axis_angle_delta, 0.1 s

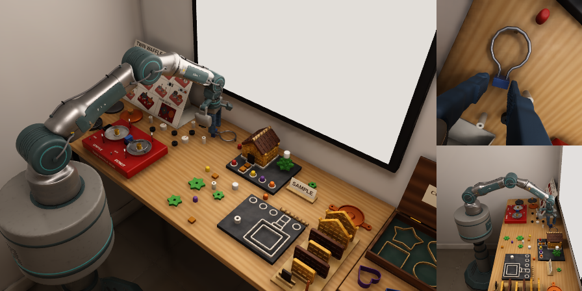R 741 33 43, -1 1 -100, -91 -41 1, 39. Base. Camera -216 -1058 1139, 52 57 -63, 74 -67 0

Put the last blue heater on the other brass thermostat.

position: 0.0 0.0 -1.6; rotation: -0.09 -0.90 -0.43 0.1
base: 0.0 0.0 0.0
